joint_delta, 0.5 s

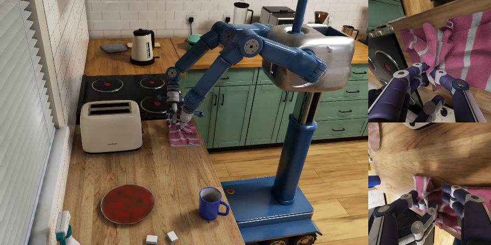R joints 106 -19 55 56 -45 66, 673 82 66, 10 58 -81, 8 -81 -57, 46, tips 0 -32 146, 12 31 147, -12 31 147. L joints 117 -4 82 56 -37 -144, 636 87 54, 15 -48 -86, 21 87 -45, 0, tips 0 9 147, 12 -6 148, -12 -5 148. Torso joints 840. Camera 908 1398 931, -18 -82 -54, -98 19 5

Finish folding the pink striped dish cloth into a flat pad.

R490504494521494479477t500512500i500488500m500487500 L499500499499499501501t500484492i500513494m500513494
